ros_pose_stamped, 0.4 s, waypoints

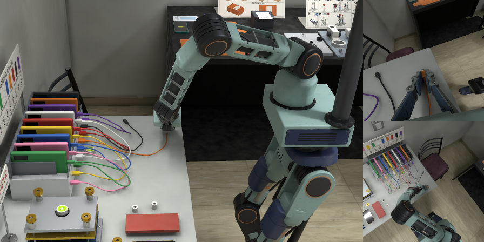R 424 -188 23, -6 -70 -71, -100 8 0, 12. Base. Camera 516 1396 1041, -8 -84 -53, -100 7 4
pose: {position: {x: 0.4239, y: -0.1884, z: 0.0228}, orientation: {x: 0.627, y: -0.680, z: 0.258, w: 0.279}}
gripper: {position: 0.0121}
base: {forward: 0.0000, left: 0.0000, turn_left: 0.000}

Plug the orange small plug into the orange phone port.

pose: {position: {x: 0.4409, y: -0.1879, z: 0.0847}, orientation: {x: 0.687, y: -0.654, z: 0.270, w: 0.163}}
gripper: {position: 0.0070}
base: {forward: 0.0000, left: 0.0001, turn_left: 0.000}
